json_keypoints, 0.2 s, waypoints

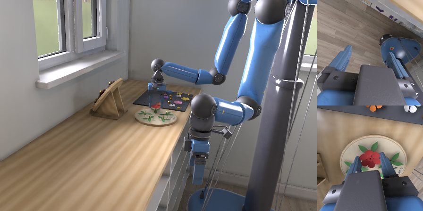R 462 -217 50, 0 0 -100, -100 -5 0, 51. L 330 487 92, 0 0 -100, 0 -100 0, 94. Base. Camera 478 1282 603, -2 -94 -35, -100 0 6
{"right": {"points": [462.5, -216.9, 170.5, 497.6, -215.0, 50.4, 427.2, -218.9, 50.5]}, "left": {"points": [329.7, 487.2, 212.3, 329.7, 430.1, 92.4, 329.6, 544.1, 92.3]}, "base": [0.0, 0.0, 0.000]}

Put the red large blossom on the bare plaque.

{"right": {"points": [462.5, -216.9, 163.2, 495.8, -215.1, 43.2, 429.3, -218.7, 43.2]}, "base": [0.0, -0.2, 0.000]}
